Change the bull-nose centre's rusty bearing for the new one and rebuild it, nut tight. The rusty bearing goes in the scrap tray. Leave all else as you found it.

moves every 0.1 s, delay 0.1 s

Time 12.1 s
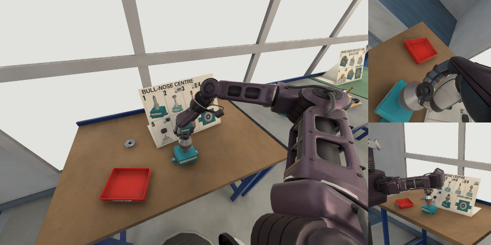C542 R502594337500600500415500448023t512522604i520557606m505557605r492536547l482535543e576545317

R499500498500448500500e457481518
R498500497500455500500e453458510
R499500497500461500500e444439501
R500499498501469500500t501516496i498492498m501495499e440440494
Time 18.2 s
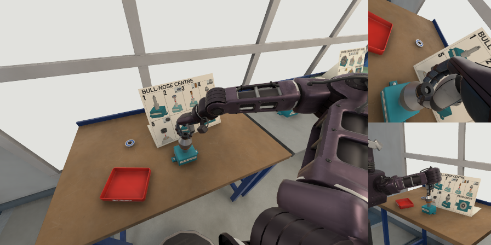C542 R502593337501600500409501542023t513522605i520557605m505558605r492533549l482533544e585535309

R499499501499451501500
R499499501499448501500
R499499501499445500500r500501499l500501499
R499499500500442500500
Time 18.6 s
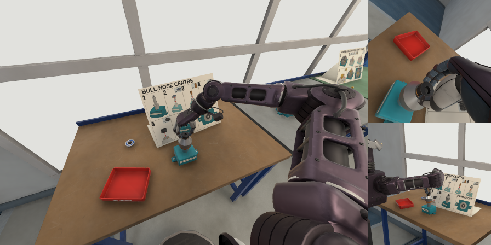C542 R502593337501600501407501464023t513522605i520557605m506558605r491534548l482534543e579544315

R498499500499442501500e460496522
R498499499499449501500e457477517
R497499499499458500500e452455509
R497500498500463499500e442439500
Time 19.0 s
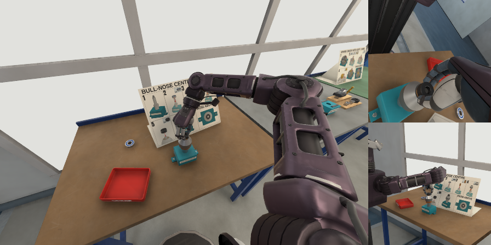C542 R502593336499600500447500415023t513521605i520557605m506558605r492535547l482535542e567541321

R498499499500472499500e446446494
R499498500m499493498r500501500
R499498500500496500500
hold
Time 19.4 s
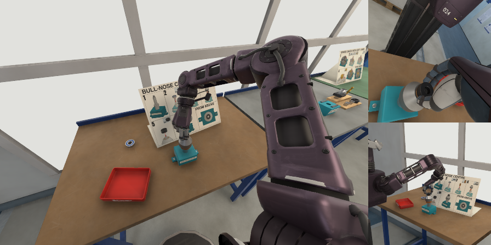C542 R502593337500600500476500403023t514521605i520556605m505557605r492535547l482535542e550523320

hold
R498499499500501500500t499512497i499495499m500494498
R498499499500506500500t500504499i500498499m500498499
R498499499500525500500t500499500i500501500m500501500e528509498
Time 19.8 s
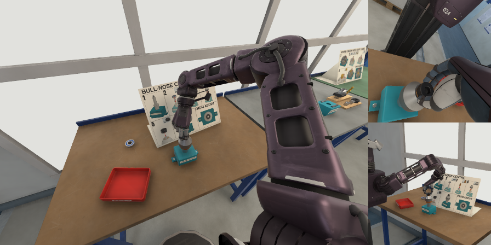C542 R502593337500600500475500403024t513521605i520557605m505558605r492536547l482535542e549523320

R499499499500545500500t500497500i500503500m500503500e550518494
R500500499500556500500t500496500i500505500m500505500e561522487
R501499499500559500500e558521482
R499498498500560500500t500497500i500502500r500499501l500500501e552518479
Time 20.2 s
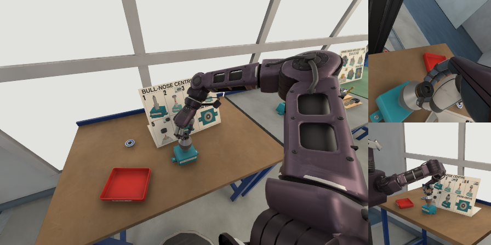C542 R502593337501600500417501444032t513517605i520562605m505562605r492536547l482535542e570530316

R499498498500559501500r500499504l500499503e540509478
R498499499501551501500t499500500r500499503
R498499499501542501500r500499506l501498505
R498499498500537500500l500500503e501475487
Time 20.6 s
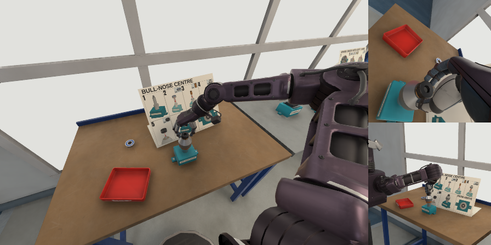C542 R502593337501600501400501506034t513516605i520562605m505563605r492535550l482534545e581531310

R499500498499535500500l500500503e500482491
R500500498499535500500r500500502e501494496
R500500499500535500500e503506501
R499500500501539500500l500500501e500515508
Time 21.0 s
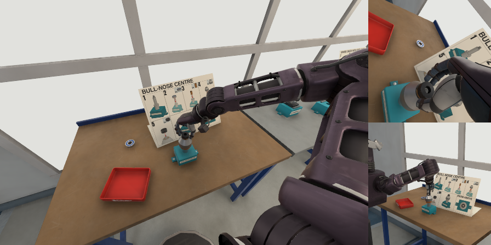C542 R502593336501600499415501552034t513516605i520562605m505563605r492534555l482534549e581524307

R498499501501548500500l501499501e492520517
R498498501501556501500
R498499500501559501500e457488521
R498500499500559500500e439464514
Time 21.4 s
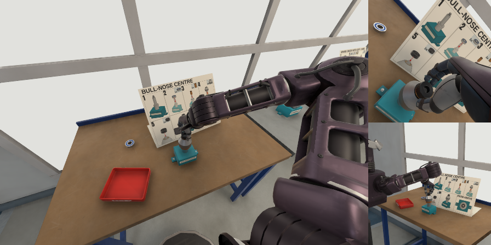C542 R502593337500600499468500595034t513516605i520562605m505563605r492534555l482533550e577529312

R498500499500559499500e426450503
R500499499500561499500e420447491
R501499499500561499500e420455482
R501498500500561499500e429469481
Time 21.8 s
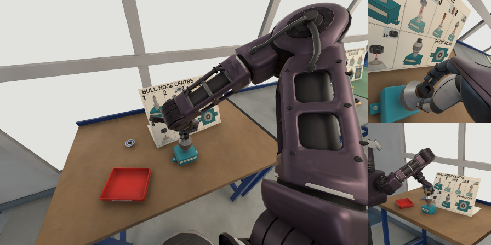C542 R502593337499600500547501588034t513516605i520562605m505563605r492534555l482533550e550512314

R500498500500561499500e443487488
R499499500500552499500
R498500499500529500500
R499500499500510500500
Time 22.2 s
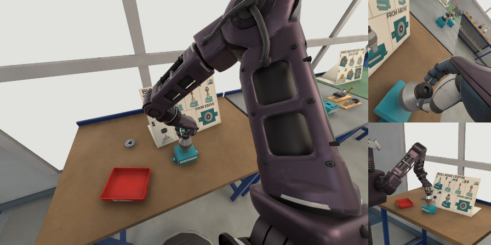C542 R502593337500600500595500531034t513516605i520562605m505563605r492534555l482533550e528506310

hold
hold
Rt500504500i500497500m500496500
R499499500500499500500t500506500i500495500m500495500
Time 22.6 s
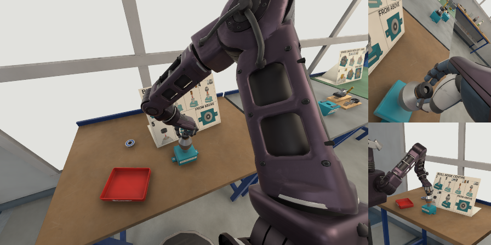C542 R502593337500600500596500528033t513517605i520562605m505562605r492534555l482533550e527506310

Rm500495500
R500499499500498500500t500501500i500495500m500495500
R500500499500497500500i500497500m500499500
R499500499500492500500t501507498m500498499
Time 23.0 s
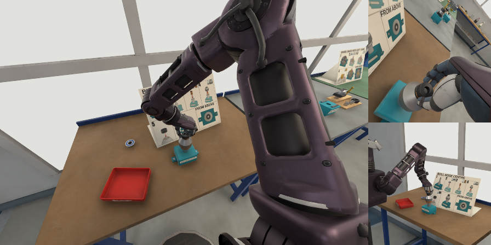C542 R502593337500600500595500530026t512519605i520557605m505558606r492534555l482533550e527506310

R499499499500475500500t501514497i499496499m500496498r500500498l500500498
R499499499500455500500t501518495i499494498m500494497e519488492
R500499498501444500500m500494498r500500497
R500499498500441500500i499493498m500493498l501500498e549502501
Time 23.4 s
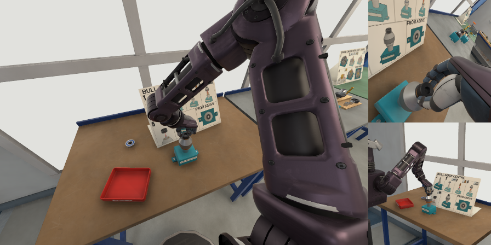C542 R502593337500600500574500567024t513521604i520557605m505557605r492534554l482533548e531504309

R500499499500442500500r500500498e568520511
R500499499500442500500t499515496r500500498l501501498e581538514
R500499499500442501500r500500498l500500498e585552509
R499499499500441501500e582562501
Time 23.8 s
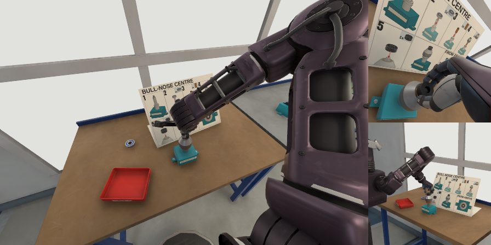C542 R502593337501600499502501600023t514521604i520557605m504557605r492534551l483533546e554510311

R500499499501443501500t499515496r500500498l500500498e568561493
R500499500501444500500
R500499500500448500500
R500499500500452501500t498515496r500501498l500501499e519520492
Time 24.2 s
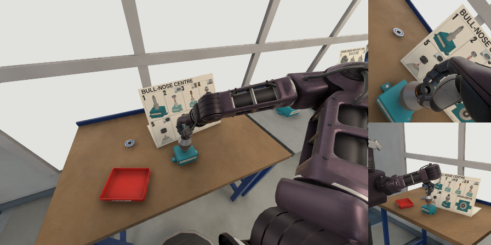C542 R501593336501600500430501571023t514522604i520557605m504558605r492534549l482533544e581531310

R500499501500455501500e511527500
R499499500500454501500
R499499500499451501500
R499499500499448500500r499501499l500501500
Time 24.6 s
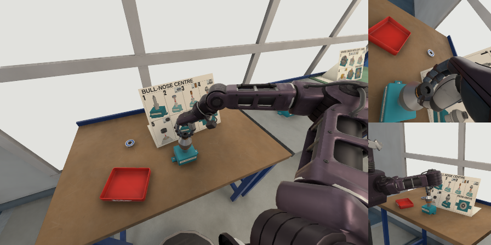C542 R502593337501600501401501513023t513522604i520557605m504558605r492534548l482534543e585539310

R499499500499444500500
R499499500499442500500
R498499500499442500500e460503524
R498500499499449500500e459485518
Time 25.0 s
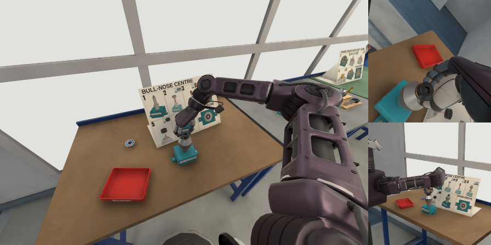C542 R502593337500600501426500433023t513522604i520557605m504558605r491535547l482535543e572544319

R497500498499457500500e454459510
R497500498499462499500e444441502
R499498499500473499500e450448496
hold
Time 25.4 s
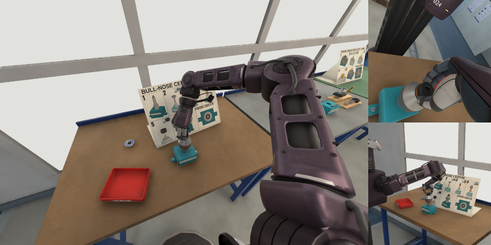C542 R501593336499600500467499406023t513521605i520556605m504557605r491535547l482535543e558531322

hold
hold
hold
Rt497511497i499496499m501496498r500501500
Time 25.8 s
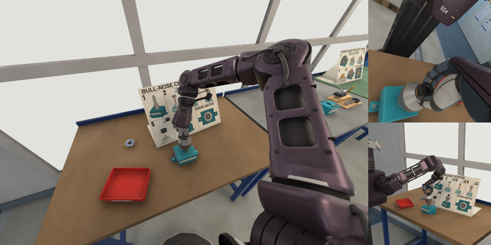C542 R502592337499600500473500404023t513521604i520557605m505557605r491535547l482535543e551524320

hold
Rt499505499i499498499m500498499
R499499499500501500500t501500500i500499500m499500500r500499500
R499499499500516500500t501498500i500502500m499502500e519507499
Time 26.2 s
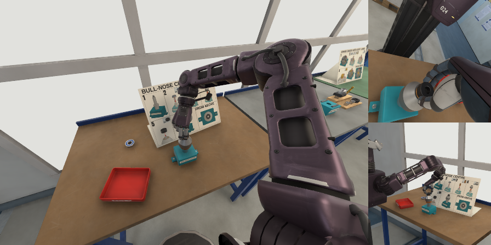C542 R502592337500600500472500404025t512520604i520557605m505558605r491536547l482535543e551524320

R499500499501538499500t500496500i500504500m500504500e542516495
R500500499500554500500t500496500i500504500m500504500e557522489
R501499498500559500500e558523483
R500498498500559500500r500500503l500499503e553521479
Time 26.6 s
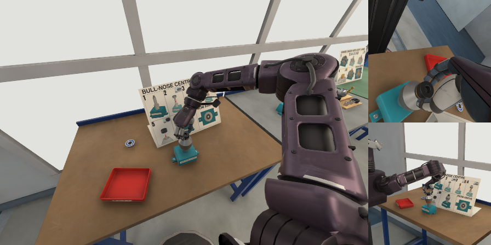C542 R502593337501600500427501432033t513516605i521561605m504562605r491535547l482535543e565529318

R499499498500558501500m501500500r500499503e543518479
R498499499501554501500i499500500m501500500r500499506l500498505
R498499499501547501500
R498499498500543501500t500501500l500500502e509487487
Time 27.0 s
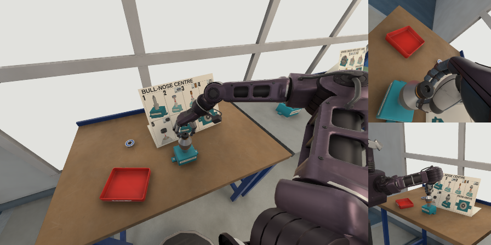C542 R502593337501600500400501503034t513515605i520562605m505562605r492534552l482533547e582535311

R499499498499541500500r500500502l501500501e507496493
R500499499500542500500r500500502l501500501e502503499
R500500500500543500500
R499500500501547501500l500500501
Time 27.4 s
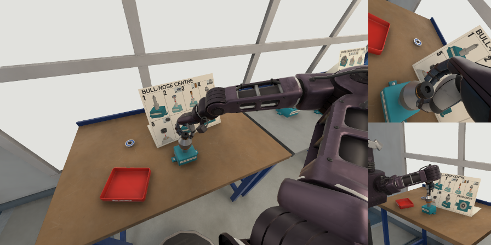C542 R502593337501600499418501558034t513516605i520562605m505562605r492534555l482533549e584532308

R498499500501553500500
R498499500501557500500
R498499500500559500500e445471517
R498500499500560500500e431456509
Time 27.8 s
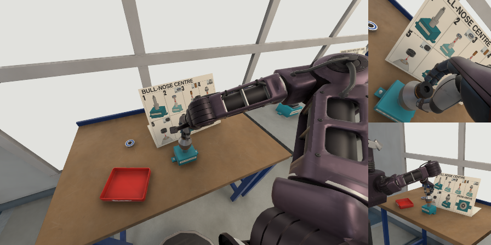C542 R502593337499600499489501599033t513516605i520562605m505562605r492534555l482533550e569525315

R499499499500560499500e422449497
R500499499500560498500e421453487
R501499500500560498500e423462480
R500498500501560499500e437480485
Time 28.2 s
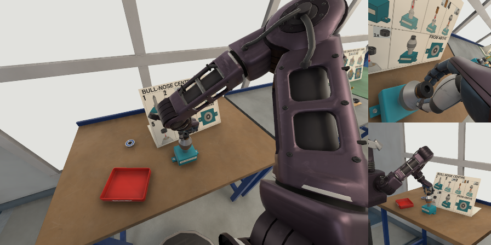C542 R502593337500600499558501582033t513516605i520562605m505562605r492534555l482533550e546510313

R499498500501560500500
R499499499500544500500
R499500499499520499500
hold
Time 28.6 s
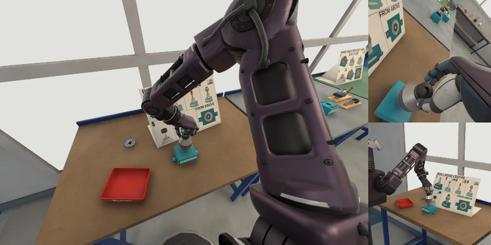C542 R502593337500600500597500526033t513516605i520562605m505562605r492534555l482533550e528507310

R499499498500500500500
hold
Rt500505500i500495500m500495500
R499500499500499500500
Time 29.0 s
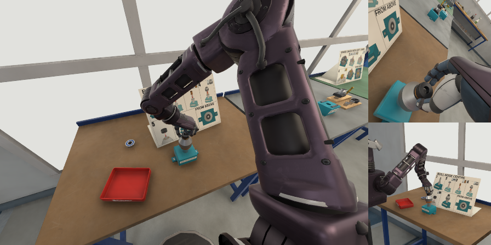C542 R502592337500600500597500525033t513516605i520562605m505562605r492534555l482533550e527507311

Rt500505500i500495500m500495500
R499500499500499500500t500500499m500495500
R500500499500498500500t500502500i500499500m500499500
R499500499500497500500t500508498i500496499m500497499r500500499
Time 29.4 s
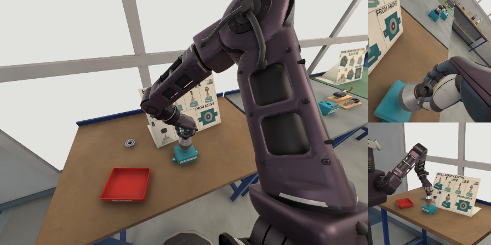C542 R502593337500600500597500526026t513519605i520558606m505557606r492534555l482533550e527507311

R499499499500490500500t501515497i499494498m500496498r500500497l500500498
R499499499500470500500t501512497l501500498e509491493
R500499500501452500500t500512497m500495498
R500499499501443500500r500500498l501501498
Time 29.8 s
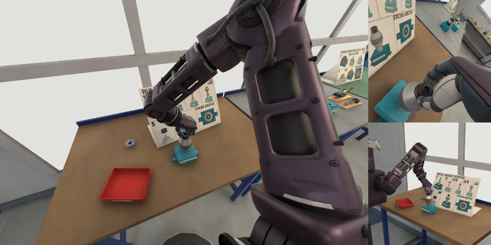C542 R502593337500600500586500552024t513520604i520557605m505557605r492534553l482533548e530506310

R500499499500442500500t501514497i500494499m500495498r500500498e547501500
R499499499499442500500t501515496i500493499m500494498r500500498l500500498e565518509
R499499499500442500500t500516496r500500498l500500498e579537512
R499500499500442501500t500515496i499492498m500493498r500500498e584553508
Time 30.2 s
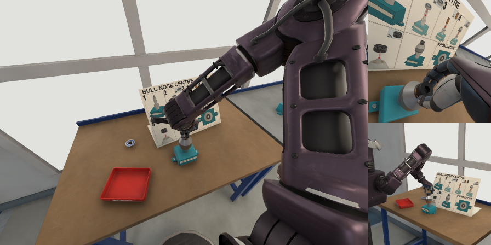C542 R502593337500600499521501598024t514521604i520558605m505557605r492534551l482533546e547506310

R499499499501442501500r500500498l500500498e579561500
R499499499501444501500r500501498e566560493
R500500499500445500500
R500500499500449500500
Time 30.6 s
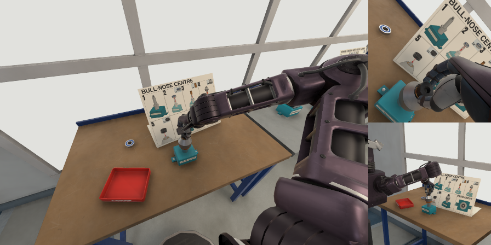C542 R501592336500600499444500583023t513522604i520557605m505557605r492534548l482533544e577528311

R499499499501452500500e517518493
R499499500501454501500e509525501
R499499500500454500500t501514496m500492497r500501499l500501499e502526507
R499500499500453500500
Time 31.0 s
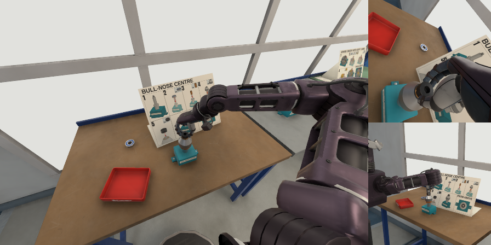C542 R502592337500600500405500530023t513521604i520557605m505557605r492535548l482533544e586538309

R499500499500448500500
R499499499500444500500
R499499499500441500500
R499499498500442500500e461500523
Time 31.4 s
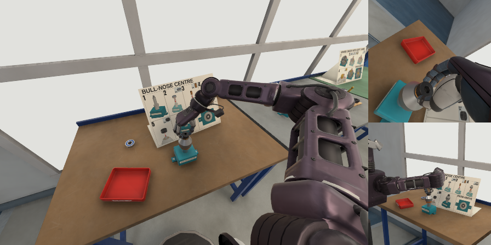C542 R502592337500600500409500459023t514522604i521557605m505557605r492535547l482534543e580544315

R499500498500449501500e460485518
R499500497500457500500e457461510
R499500497501464500500e450443502
R500499499501475499500e458451497
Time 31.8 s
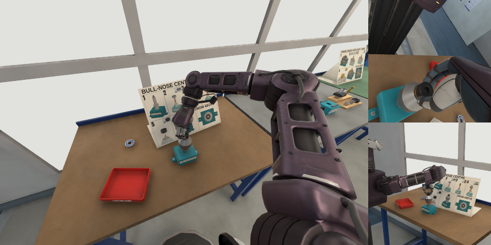C542 R501592336499600499455499411023t513520604i520556605m505556605r492535547l482534543e564538321

Rt500516496m500495498r499501500l500501500
R501499500501497500500
hold
R500499499
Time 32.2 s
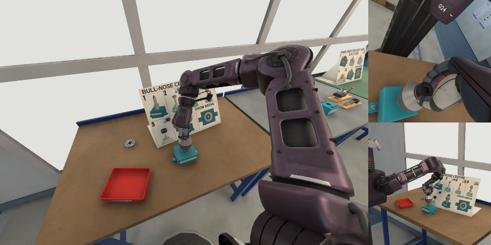C542 R502593337499600500470500405023t513521604i520557605m505557605r491536547l482535543e554526321

Rt500510498i499495499m500495499
R499499498500501499500t500502500i500499500m500499500
R499499498500509499500t500498500i500501500m500501500e509504499
R500500498500529500500t500497500i500503500m500503500e532513495
R500500499500548500500t500497500i500504500m500504500e552521489
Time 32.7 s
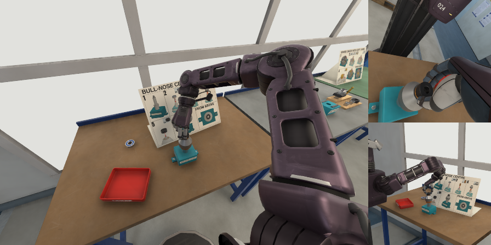C542 R502592337500600500465500406026t513519605i521558605m505558605r491536547l481535543e555527321

R501500499500558500500e557524484
R500499499500559500500i500502500r500499501l500499501e553523480
R499499498501559501500t500499500m500501500r500500501l500500502e545518478
R498499499501557501500m500501500r501498503l500499503
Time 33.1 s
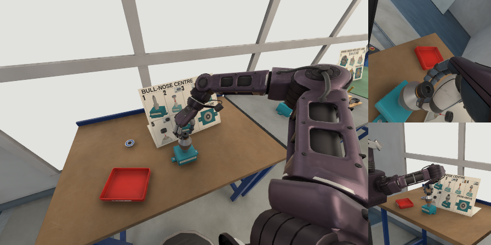C542 R502593337501600500412501453032t513517605i521562605m505562605r491536547l481535543e574535316

R498498499501551501500i499501500r500499506l501498505
R499499498500545501500r500499505
R499499498500542501500l500500502e506494492
R499500498500543500500r500500502l500500501e504505499
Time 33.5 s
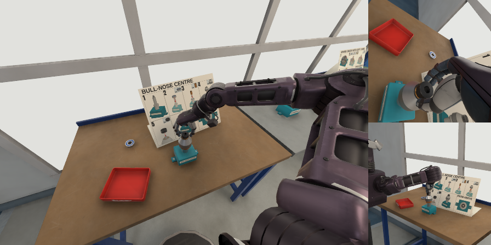C542 R502592337501600500403501524034t513516605i520563605m505562605r491534553l482533548e584532308

R499499500500545500500l500500501e499513506
R499499501500549501500
R498499501501554501500r500500501
R497499499501558500500l501500501e456475520
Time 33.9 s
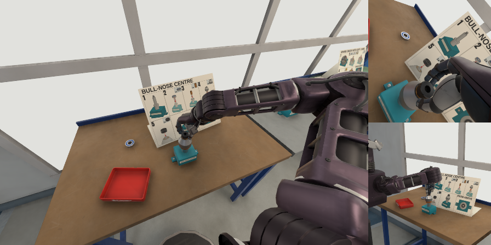C542 R502592337500600499435501576034t513516605i520563605m505562605r491534555l482533549e583535310

R497500499500560500500e440456515
R499500499500560499500e428444505
R500499500500560498500e422443495
R501498500500560498500e421451486
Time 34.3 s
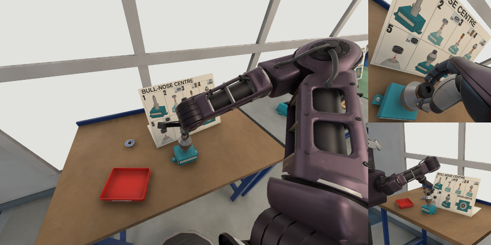C542 R501593336499600499511501599034t513516605i520563605m505562605r491534555l482533550e561520316

R501499500500561499500e425462481
R500499500501561499500e434477482
R499498500501560499500
R499498499500545500500
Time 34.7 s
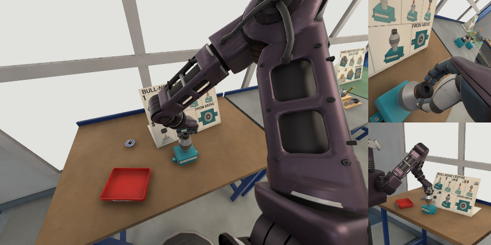C542 R502593337500600500581500558034t513516605i520563605m505562605r491534555l482533550e532505310

R499499499499523500500
R500500499
hold
hold
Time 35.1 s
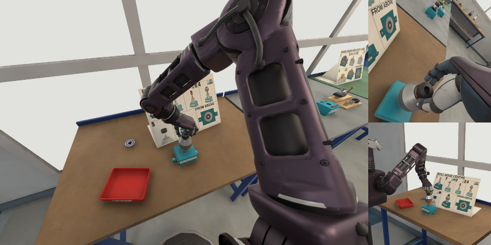C542 R502592337500600500598500521034t513516605i520563605m505562605r491534555l482533550e526507310

R499499499500499500500t500505500i500495500m500495500
hold
R499500499501499500500t500505500i500495500m500495500
R499500499501498500500t499500500i500494500m500495500
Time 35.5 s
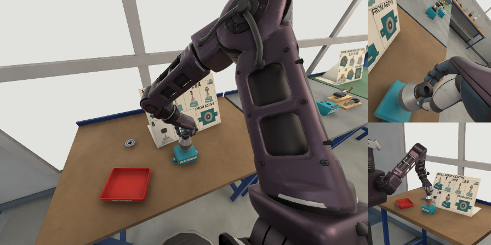C542 R502592337500600500598500522028t513519605i520559605m505559605r491534555l482533550e526507310

R499499499500497500500t500504499i500498499m500498499
R499499499500492500500t500510498i500496499m500496499r500500499l500500499
R499500499500474500500t501516496i499494498m500494497r500500497l500500498e507492493
R499500499500454500500
